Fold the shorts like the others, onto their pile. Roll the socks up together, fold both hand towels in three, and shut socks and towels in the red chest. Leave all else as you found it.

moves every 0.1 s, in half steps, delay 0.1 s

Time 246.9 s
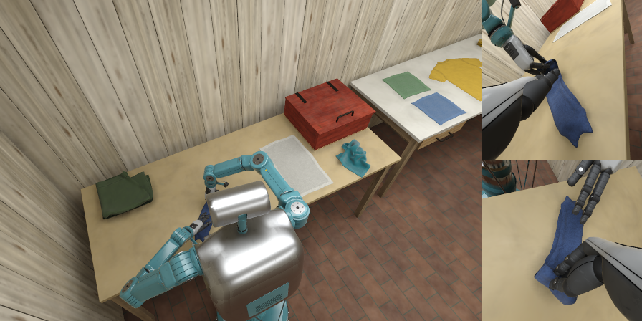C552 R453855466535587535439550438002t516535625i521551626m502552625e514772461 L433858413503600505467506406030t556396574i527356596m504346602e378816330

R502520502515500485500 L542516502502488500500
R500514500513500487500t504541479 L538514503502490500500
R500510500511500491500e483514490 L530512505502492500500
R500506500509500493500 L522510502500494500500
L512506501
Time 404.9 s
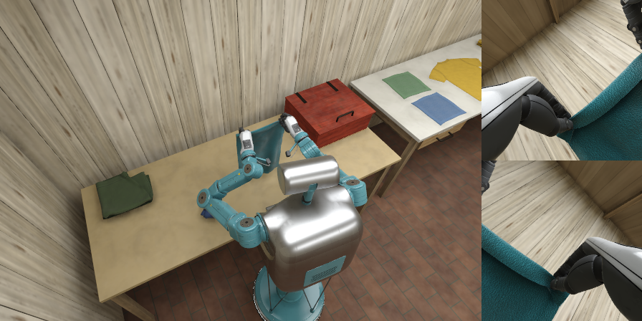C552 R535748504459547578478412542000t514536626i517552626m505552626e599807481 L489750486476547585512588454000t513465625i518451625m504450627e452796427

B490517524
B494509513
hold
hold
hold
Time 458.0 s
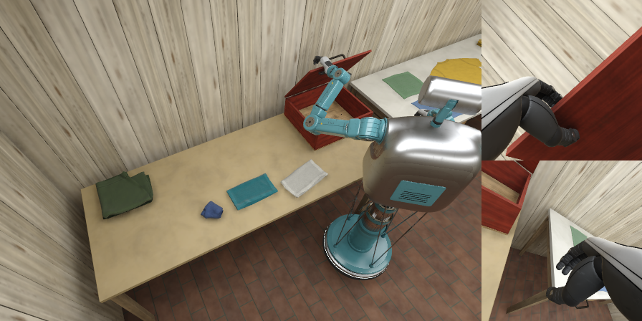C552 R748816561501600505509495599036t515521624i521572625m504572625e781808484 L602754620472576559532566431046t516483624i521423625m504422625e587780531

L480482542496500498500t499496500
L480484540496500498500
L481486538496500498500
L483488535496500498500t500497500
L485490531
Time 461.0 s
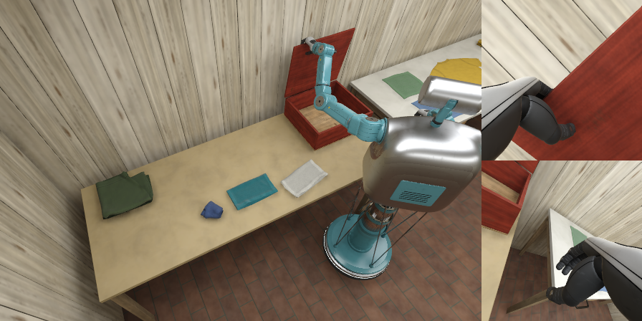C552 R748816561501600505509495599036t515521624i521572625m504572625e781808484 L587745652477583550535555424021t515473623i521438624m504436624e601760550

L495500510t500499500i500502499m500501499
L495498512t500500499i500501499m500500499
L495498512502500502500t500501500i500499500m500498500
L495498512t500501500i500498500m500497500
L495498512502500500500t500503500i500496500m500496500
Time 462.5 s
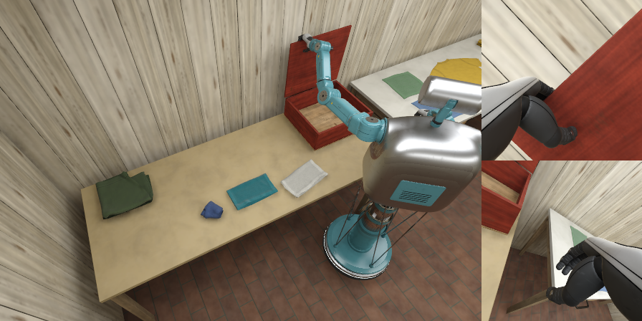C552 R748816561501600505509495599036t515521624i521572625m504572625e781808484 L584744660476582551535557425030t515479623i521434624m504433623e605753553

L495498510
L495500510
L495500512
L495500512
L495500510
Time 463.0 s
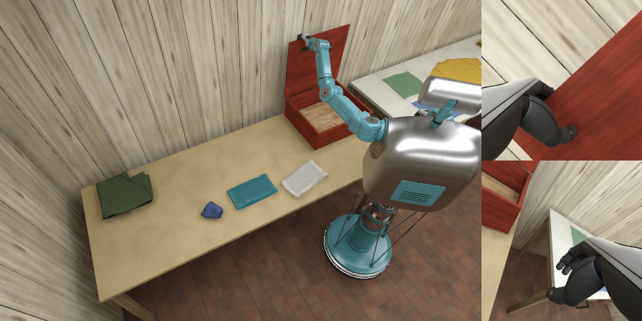C552 R748816561501600505509495599036t515521624i521572625m504572625e781808484 L582744663476582551535557425029t516478623i521434624m504433623e607749554

L493500509i500501500
L495500512
L497500508
hold
hold
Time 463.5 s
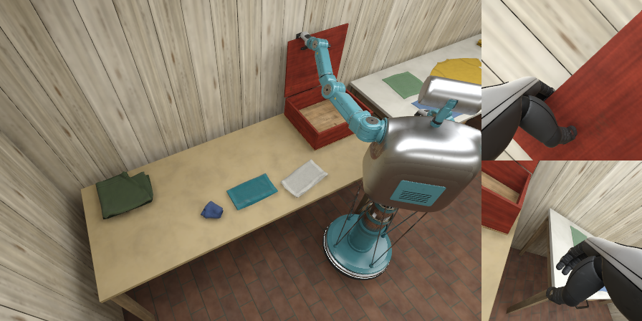C552 R748816561501600505509495599036t515521624i521572625m504572625e781808484 L581744665476582551535557425029t515478623i521434624m504433623e610745555

Lt500505501i500492501m500492501
L500500500t500513502i500482502m500486502
L500498498t500519501i500478501m500484501
Lt500511500i500487500m500489500
L500496498t500503500i500496500m500494500
hold
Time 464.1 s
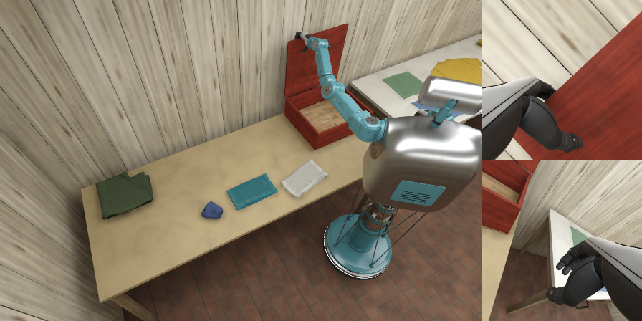C552 R748816561501600505509495599036t515521624i521572625m504572625e781808484 L581744665476582551535557425065t515494624i521413625m504415625e609745555

L502498498t500499500
L502498498
L500498498
L500498498
hold
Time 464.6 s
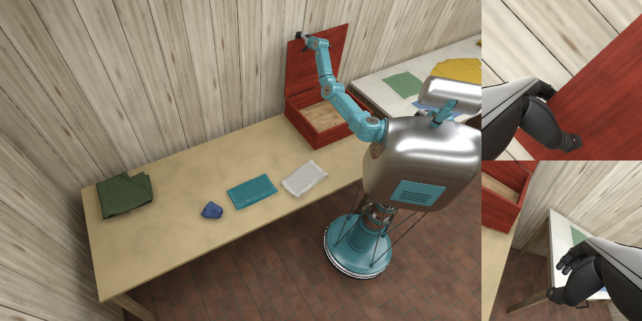C552 R748816561501600505509495599036t515521624i521572625m504572625e781808484 L582743665476582551535557425064t515493624i521414625m504414625e609745555

hold
L500500500
hold
Rt500497500i500504500m500503500 L500498500
Rt500496500m500504500 L500488498
L502476496
L505466494
L505460492
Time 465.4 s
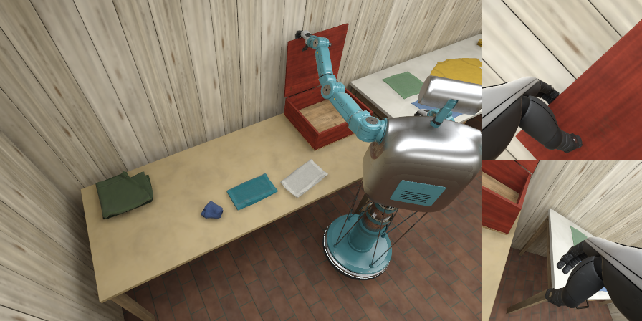C552 R748816561501600505509495599042t515519624i521575625m504575625e781808484 L582741664476582551535557425064t515493624i521414625m504414625e609744555

L505456488
L507458485
L508470481
L508486479
L512492473
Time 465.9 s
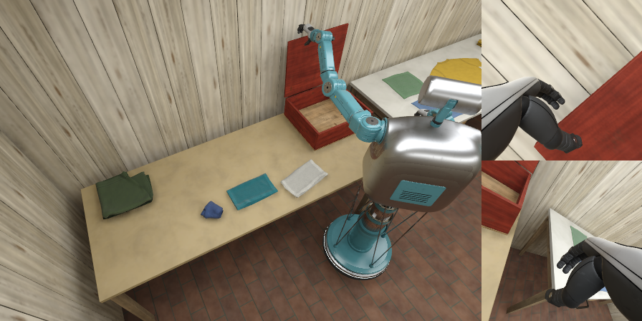C552 R748816561501600505509495599044t515518624i521576625m504576625e781808484 L584730660476582552535557425064t515493624i521414625m504414625e609741555

L519492464
L522492452
L527494444e468540481
L532502437498504500500
L536510433494510499500
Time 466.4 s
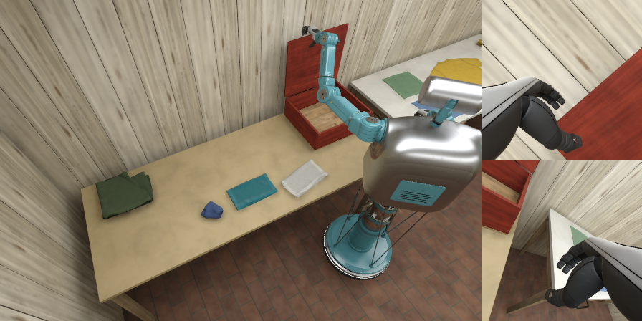C552 R748816561501600505509495599044t515518624i521576625m504576625e781808484 L589728649476582552535557426064t515493624i521414625m504414625e603751552

L542518433492512497500
L546526438492512497500
L550536440492512497500
L551542442490512497500
L555548445490512497500
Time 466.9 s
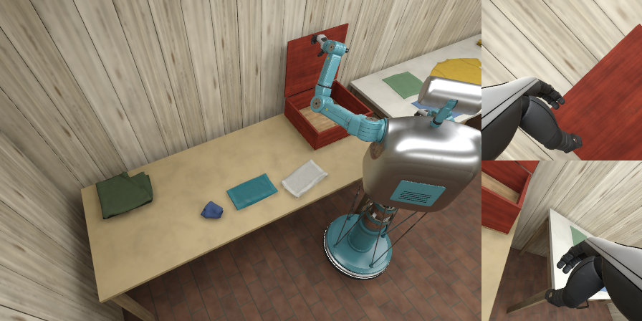C552 R748815561501600505509495599044t515518624i521576625m504576625e781808484 L600734632482585550528553420064t515493624i521414625m504414625e596761546

L557552447490512497500
L559554449492512497500
L559556451492512497500
L558558453490512497500
L558558455490514497500
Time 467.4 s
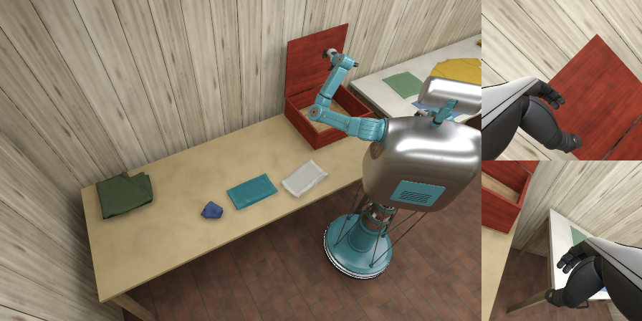C552 R748816561501600505509495599044t515518624i521576625m504576625e781808484 L615747617489588546519547414064t515493624i521414625m504414625e594772541

L558554455492514497500
L558552455492512497500
L556550457490512499500
L556548459488514501500
L556548459486514501500
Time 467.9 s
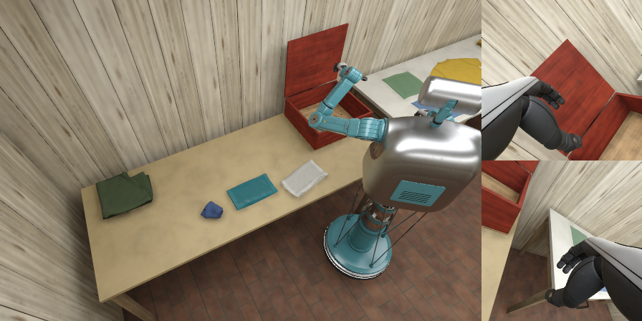C552 R748816561501600505509495599044t515518624i521576625m504576625e781808484 L630761606495591541511541409064t515493624i521414625m504414625e595782536

R498500500 L556550459486514501500
R496500498 L558550461488514501500
R494500497498500500500 L560550463488514501500
R494500497 L559550465488514501500
R496500498 L559552465488514501500
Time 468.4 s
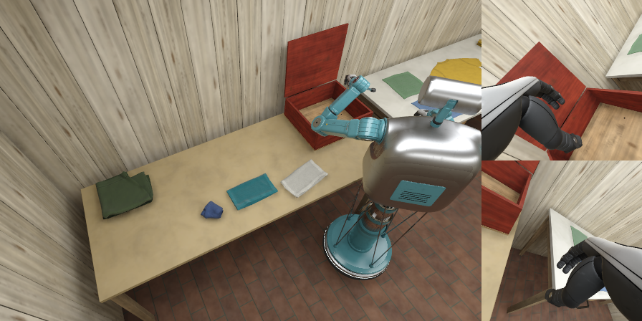C552 R747816560501600505509495599044t515518624i521576625m504576625e781808485 L647775593498595530497530405064t515493624i521414625m504414625e600789534

R496500498498500500500 L561552465486514501500
R494500497 L561552467486514501500e524518496
R494500497498500502500 L561554469488514501500
R494500497 L561554469488514501500
R494500497498502500500 L563554469488514501500
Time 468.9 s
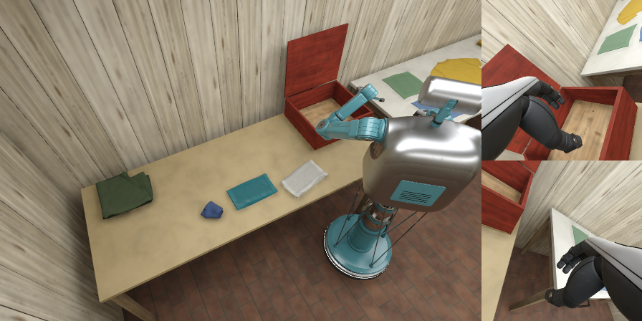C552 R746815560501600504509496600044t515518624i521576625m504576625e780808485 L661788585500598520485519403064t515493624i521414625m504414625e607795533

R494500497 L565556472488514501500
R496500498498500500500 L565558474488514501500
R496500498 L562556475488514501500
R494500499498500502500 L558550479490512501500
R494500499 L550544482492512501500
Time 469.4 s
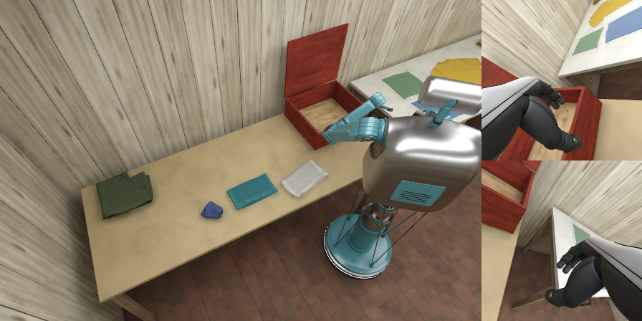C552 R744815559501600502510498600044t515518624i521576625m504576625e779808486 L680805576500600507472507404064t515493624i521414625m504414625e616801530

R494500497 L541538486492510499500
R494500497498500500500 L535532489494508499500
R496500498 L527524492496506500500
L519516494496504500500
L508508497
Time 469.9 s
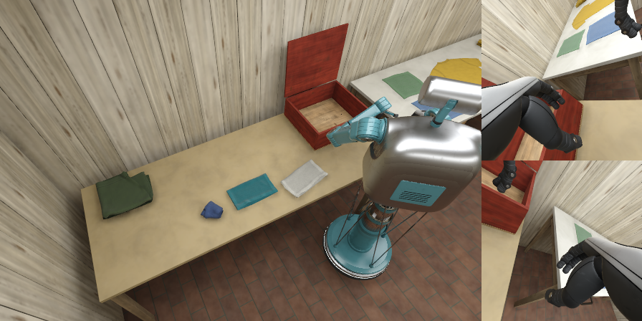C552 R743816559500600500510500600044t515518624i521576625m504576625e778808487 L691814572500600501464501407064t515493624i521414625m504414625e622804528

hold
L500500500
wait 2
B499502505
B497506515
B494510526
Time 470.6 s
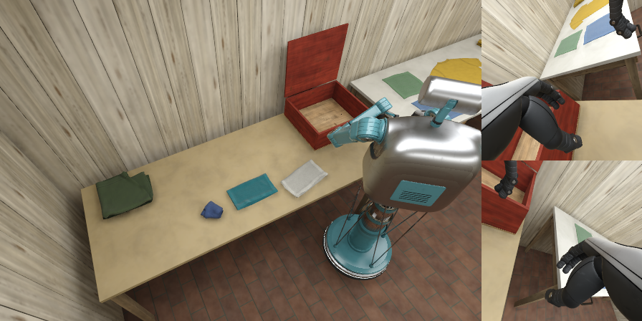C552 R742816559500600500509500600044t515518624i521576625m504576625e777808487 L691816571500600500463500407064t515493624i521414625m504414625e623804528

B491514535
B489518544
R498500498 B487522553
B485524561
B484526566
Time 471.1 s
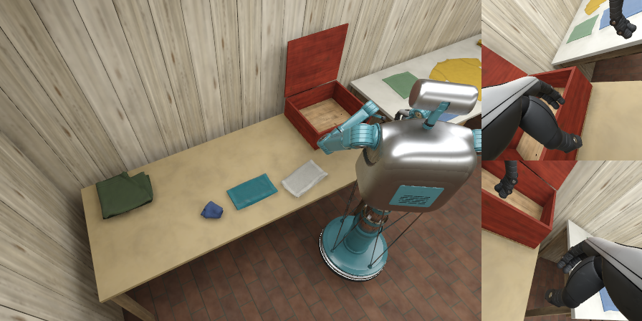C552 R718816562500600500495500600044t515518624i521576625m504576625e763808496 L666815567500600500477500403064t515493624i521414625m504414625e604804514

B482528571
L500500500 B481530575
B481530577
B481530578
B480530578
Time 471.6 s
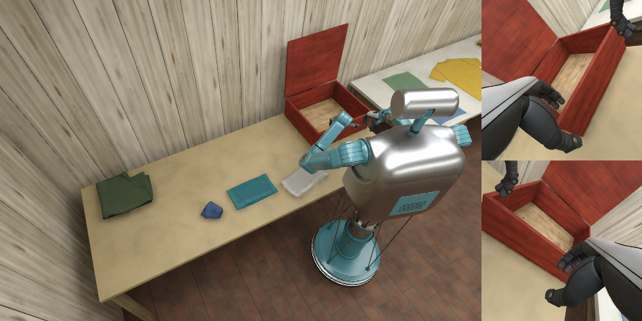C552 R671816558500600500467500594044t515518624i521576625m504576625e733808507 L620816548500600500505500400064t515493624i521414625m504414625e575804480

B481530575
B482528571
B483526567
B485524561
B487521554
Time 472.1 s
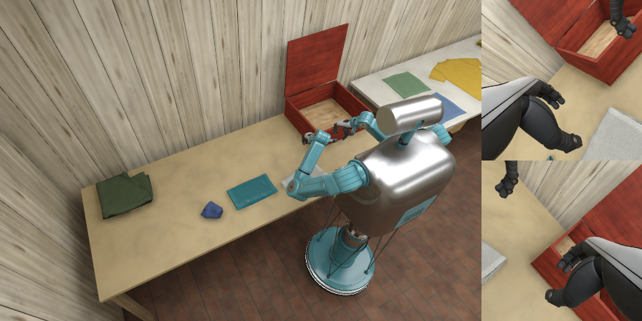C552 R627816540500600500442500581044t515518624i521576625m504576625e701808509 L581816517500600500533500406064t515493624i521414625m504414625e557804439

B489518546
B491515537
B494511526
B497506516
hold
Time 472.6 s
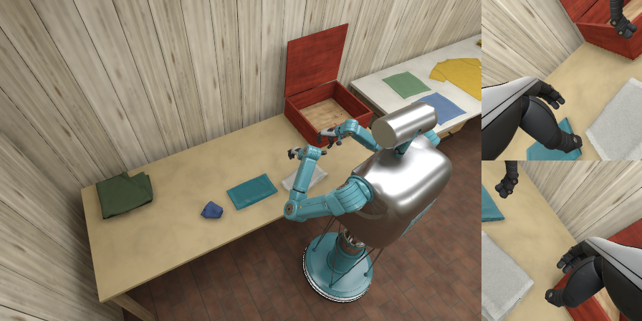C552 R605815525500600500429500571044t515518624i521576625m504576625e682808506 L563815494500600500548500412064t515493624i521414625m504414625e552804414

hold
hold
hold
hold
R500504500 L500504500
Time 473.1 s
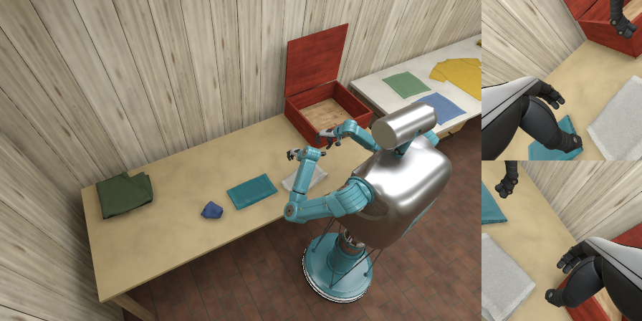C552 R604816524500600500429500570044t515518624i521576625m504576625e681808506 L562816493500600500549500413064t515493624i521414625m504414625e552804412

R500516500e495520491 L500516500e510524503
R500532500e491542489 L500532500e516546505
R500548500e493554487 L500546500e518558506
R500556502e497554486 L500556502e518560500
R500552502e497552488 L500552500e514556499
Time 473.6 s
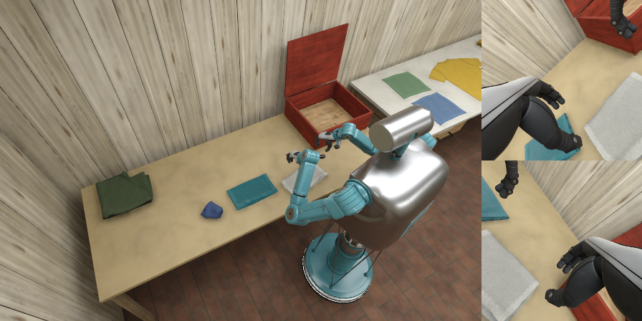C552 R604822524500600500429500570044t515518624i521576625m504576625e681816504 L562822493500600500549500413064t515493624i521414625m504414625e555812413

R500542500e493548493 L500544500e510552505
R500540500e492548495 L500540500e507550507
R500542500e492548495 L500542500e509552507
R500542500e493550493 L500542500e511552507
R500538500e489548493 L500538500e511552509
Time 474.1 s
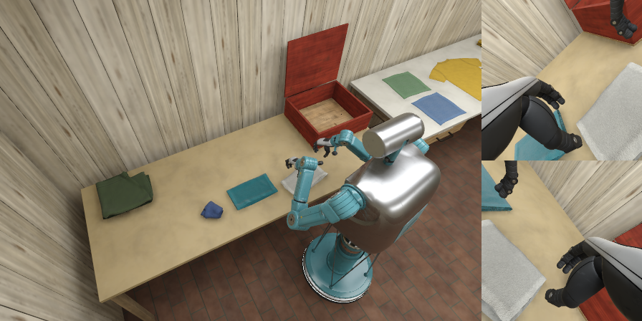C552 R604835525500600500429500570044t515518624i521576625m504576625e679830502 L562835493500600500549500413064t515493624i521414625m504414625e558827413

R500526500e482546496 L500528500e511550515
R500512498e484528495 Le511532513
hold
hold
L500502498
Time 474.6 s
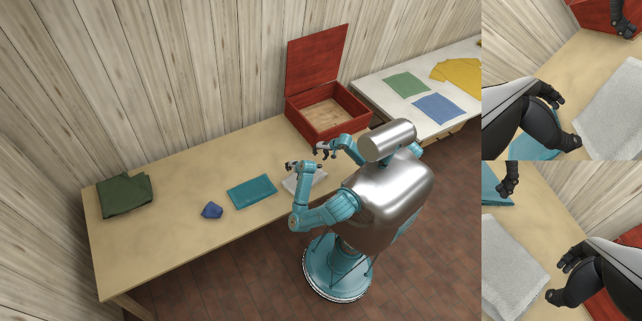C552 R604840524500600500429500570044t515518624i521576625m504576625e676839501 L562840493500600500549500413064t515493624i521414625m504414625e560837416

R500502502
R500502500 L500502500t500498500i500502500m500502500
R500506496 L502506496t500492500i500507500m500508500
R499514492e512500503 L505514494t500498500i500501500m500501500
R499524488e521498510 L505524492t500492500i500504500m500502500
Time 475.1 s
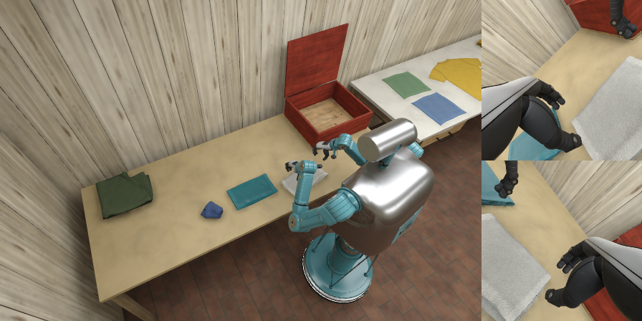C552 R604841524500600500429500570044t515518624i521576625m504576625e677839500 L562841493500600500549500413062t515492624i521415625m504415625e561837415

R499530486e522502502 L505530490t500497500i500504500m500504500
R499532486500502500500e517506489 L507532489500498500500t500496500
R497532486e515508485 L507532489t500497500i500504500m500505500
R499534486 L505534490t500494500i500504500m500501500
R501534488 L505534490t499500500i500502500m500501500
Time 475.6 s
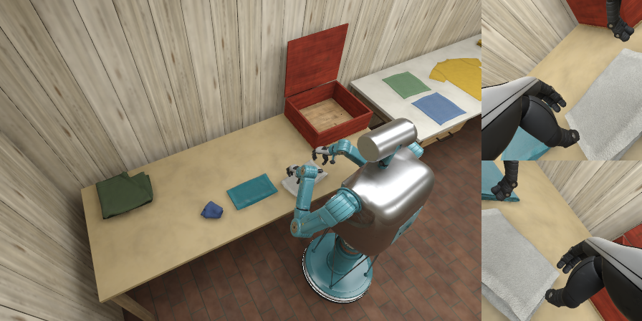C552 R603848521500600500429500571044t515518624i521576625m504576625e682840500 L563848490500600500550500413047t515484624i521422626m504422625e563839408

R499532490e512510473 L505534492500498500500t500497500i500503500m500502500
R499534490500502500500e511510471 L505534494t500501500i501500500m500501500
R501534492e512506479 L505534494
R501534494 L505534494i500499500
R503534494 L504534496
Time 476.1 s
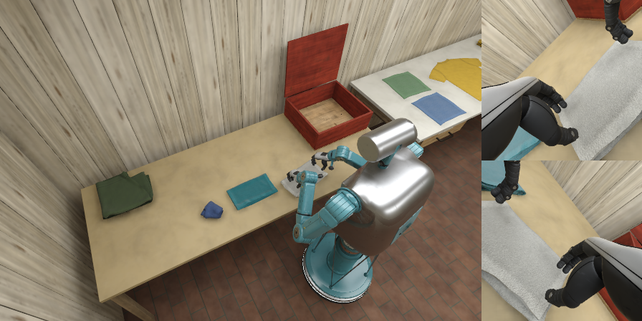C552 R603857518500600500430500572044t515518624i521576625m504576625e685842494 L565857488500600500551500414042t515482624i521425626m504424625e565840402

R503534494 L504534498
R500530496 L504528498
R500522496 L504522500
R500512498 L502512500
hold
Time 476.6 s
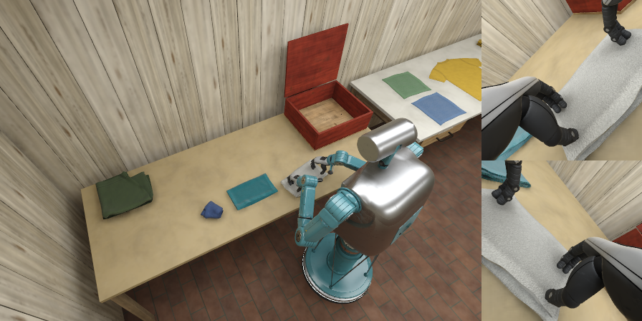C552 R603865516500600500430500571044t515518624i521576625m504576625e689843491 L566865487500600500551500414043t515482624i521424626m504424625e567841398

hold
hold
L500502500
R500504500 L500504500
R500506500 L500506500
R500506500 L500508500
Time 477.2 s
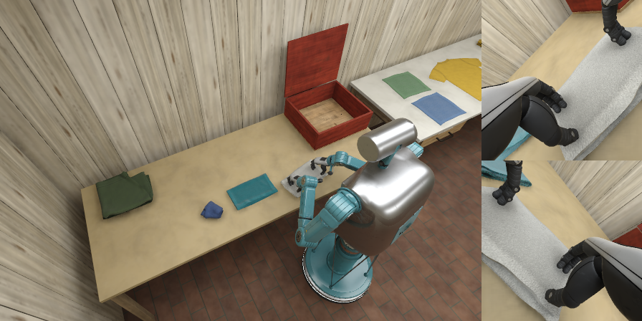C552 R603867516500600500430500571044t515518624i521576625m504576625e689843491 L566866487500600500551500414043t515482624i521424626m504424625e567841398

R500506500 L500508500
R500506500 L500508500
L500508500
R500504500
R500506500t500500501 Li500499500
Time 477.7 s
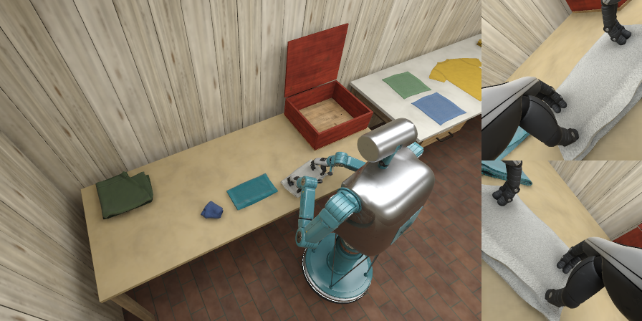C552 R603867516500600500430500571044t515517624i521576625m504576625e689843490 L566868487500600500551500414043t515483624i521424626m504424625e567841397

L500506500
Ri501501501m500500501
hold
Rt501500500 Li501499500
hold
Lm500499501
Rt500506500i500493500m500494500 Lt500495500i500505500m500504500
Lm500505500
R500506500i500492500m500494500 Lt500495500i500505500m500505500
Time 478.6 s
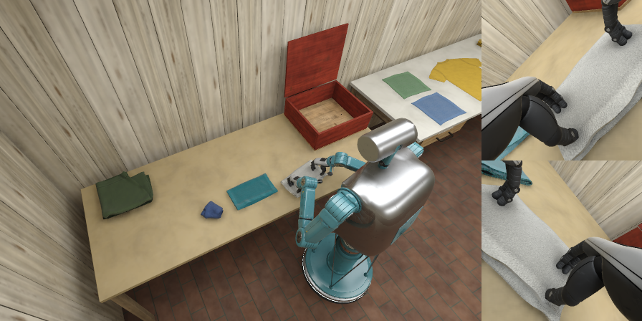C552 R603868516500600500430499571038t515520625i521573626m504573626e690843490 L566868487500600500551500414040t515481625i521426625m504426625e567841397

Rt500506499i500492499m500494499 Lt500495500i500505500m500505500
Ri500492499m500494499 Lt500495500i500505500m500505500
Rt500505500i500492500m500495500 L500506500t500495500i500505500m500505500
Rt500504500i500494500m500496500 Lt500494500i500506500m500505500
Rt500505500i500493499m500496500 Lt501494500i500506500m500505500
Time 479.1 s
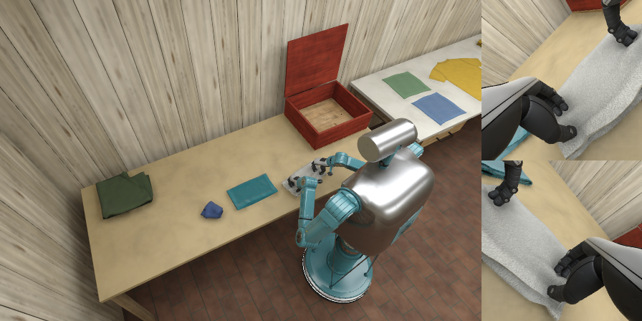C552 R603868516500600500430499571025t515525625i521564626m504565625e690843490 L566868488500600501551501414029t515477625i521432626m504432625e567841397

Rt500506500i500492499m500495500 Lt501493500i500506500m500505500
Rt500506499i500493499 Lt500492500i500507500m500506500
Rt500507499i500493499m500495500 Lt500492499i500507499m500506499
Rt500502499i499493499m500495500 Lt500497499i500508499m500506499
Ri499498500m500495500 Lt500499499i500508499m500506500
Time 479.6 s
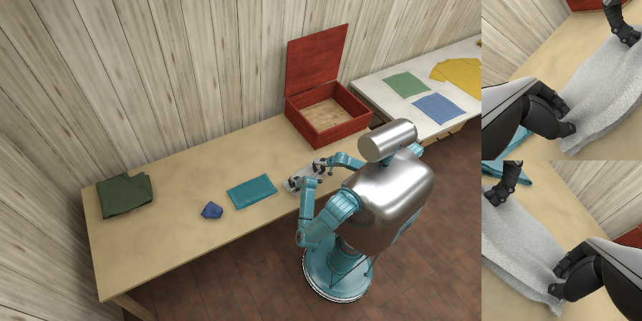C552 R603868516500600500430499571016t515528625i522557626m504560626e690843490 L566868488500600501551501414016t515471625i521440626m504439625e567841397

Rm500494499 L500506498m500505500
Ri500499499m500494499 Li500507499m500506499
Rm500494499 Li500507499m500506499
Rt501506499i500495499m500498499 Li500507499m500506499
Rt501513497i499491497m500497497 Li499501499m500506499
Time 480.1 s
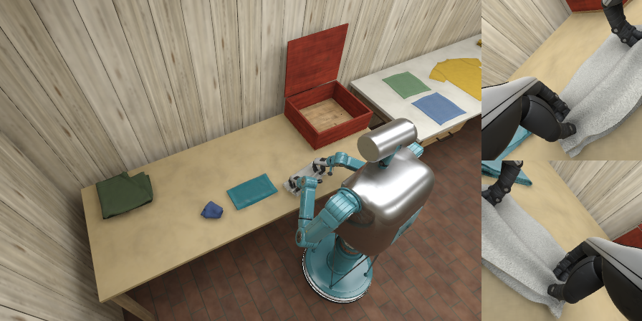C552 R603868517500600500430499571015t515526624i521556626m504555626e690843490 L566868488500600501551501414012t515474625i522447626m504445626e567841397

Rt502520495i499487495m500494497 Li499500499m500506499
Rt502521494i499487494 Lt500494499i500502499m500502499
Ri499488495 Lt501487498i500508498m500504498
Ri499488495m501494497 Lt501480495i499512496m501506497
Rt501519494 Lt502476493i498515494m501508496
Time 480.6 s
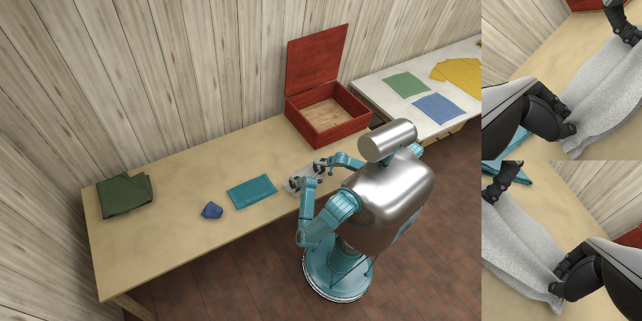C552 R603868516500600500430500571009t516530624i521553625m504554625e690843490 L566868488500600501551501414009t515473625i522450626m504448626e567841397

R500506500i499487495
Rm500494498 Lt502478493
R500506500t501520494 L498508498
hold
Ri498487495 Lt502477493
Rt501521494m500494497
Lm500507497
Ri497487495m501493498 Li500515494
hold
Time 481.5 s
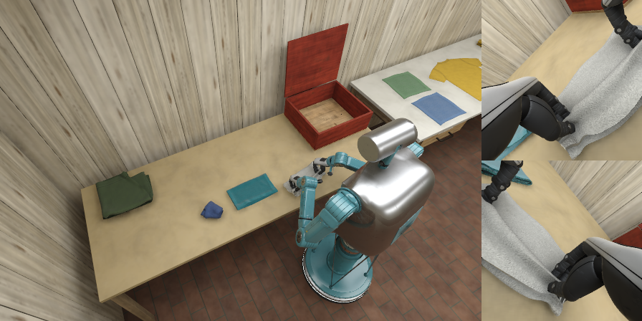C552 R603868516500600500430500572008t516529625i523551625m504553625e690843490 L566868488500600501550501414006t514471625i519450625m505449625e567841397

R500506500t501522493
Rt501523493i497486494m500493497 L500506498m500508497
Lt502476493
R500504498 Lm501508496
hold
R500506500
hold
